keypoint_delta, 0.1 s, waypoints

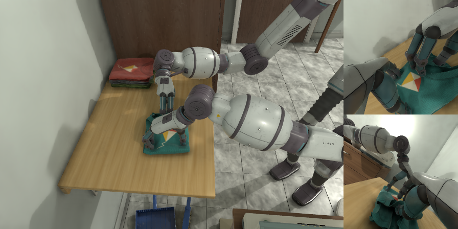R -61 663 616, -2 81 -58, -2 -58 -81, 21, tips 21 38 153, 30 79 154, 6 79 154. L -68 683 510, -1 100 0, 100 1 -1, 96, tips 21 0 153, 30 -116 155, 6 -116 155. Base. Camera 1491, -5 72 69, 100 7 0

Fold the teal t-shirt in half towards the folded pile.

R500499509500504506500500498t500499500i500501500m500501500 L500503500505499500496500499t500499499i500500499m500499500 B500500500
